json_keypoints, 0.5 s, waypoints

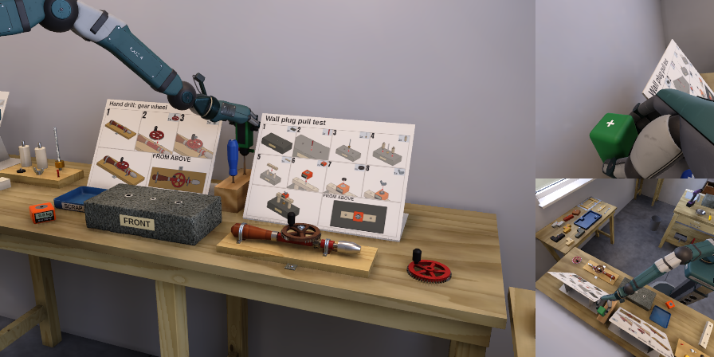R 520 689 225, -9 82 -56, 99 10 -2, 36, tips 15 20 124, 20 72 125, 4 71 125. Base. Camera 1134 -683 557, -35 88 -32, 93 37 0
{"arm": {"points": [531.4, 590.7, 293.1, 492.3, 686.3, 225.9, 548.2, 691.9, 224.8], "thumb": [14.7, 20.3, 124.3], "index": [20.5, 71.8, 125.3], "middle": [4.3, 71.2, 125.1]}, "base": [0.0, 0.0, 0.000]}

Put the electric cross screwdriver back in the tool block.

{"arm": {"points": [531.0, 590.5, 256.9, 499.5, 687.1, 189.8, 541.0, 691.1, 189.0], "thumb": [18.7, 54.2, 113.4], "index": [20.1, 50.8, 119.2], "middle": [4.9, 59.1, 121.3]}}
